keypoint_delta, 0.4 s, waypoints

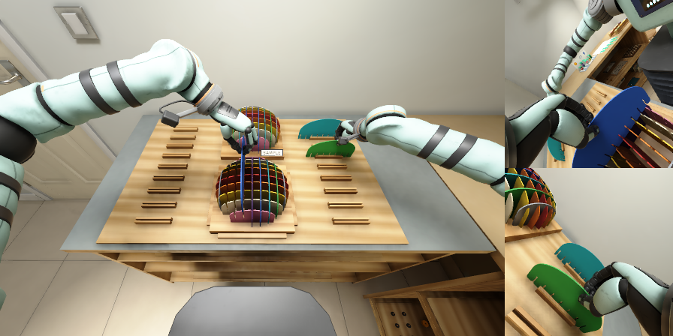R 291 431 453, 0 99 12, 1 -12 99, 0, tips 15 36 102, 18 45 102, 5 46 101. L -25 311 302, 9 99 -5, -98 10 18, 0, tips 15 -37 101, 19 -47 103, 5 -45 101. Base. Head 0 45. Camera 1369, 0 78 62, 100 0 0

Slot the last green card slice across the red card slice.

R500500500500500500500500500t502513493i499493496m500494497 L501546500499499499499499499t501487494i499508496m499505496 B500500500 E500500
